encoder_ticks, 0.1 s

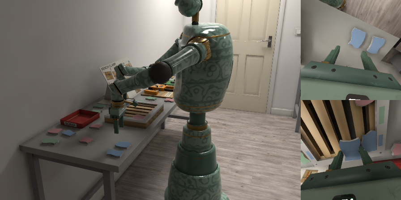R joints 46 4 -50 79 84 -134 -60, 463 -39 94, 0 -3 -100, 35 94 -2, 49. L joints 80 56 -104 98 100 -79 -125, 439 323 91, 1 0 -100, 21 98 1, 66. Torso joints 439. Base. Camera 235 1647 708, 3 -94 -33, -100 -3 -1
2572,2094,1475,2951,3002,523,1365,49,2959,2688,867,3160,3190,1153,630,66,439,0,0,2048

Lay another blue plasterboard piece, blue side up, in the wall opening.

2573,2077,1472,2908,2952,578,1312,40,2932,2710,871,3135,3175,1184,585,66,439,0,0,2048
